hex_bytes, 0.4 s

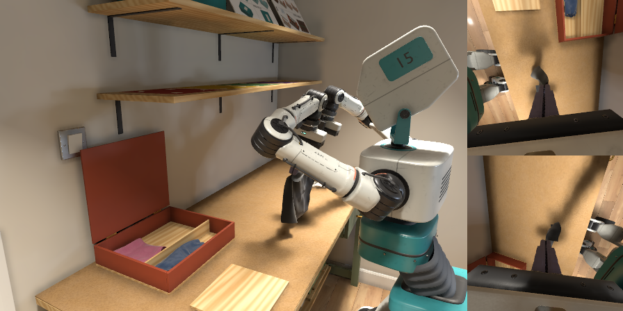R 300 340 1287, -28 96 6, 83 28 -49, 2. L 209 342 1128, -19 96 21, -83 -27 48, 2. Base. Camera 596, 0 25 97, 100 1 0

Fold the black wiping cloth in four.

800800800800800800F8F800800800800800800F89800800800
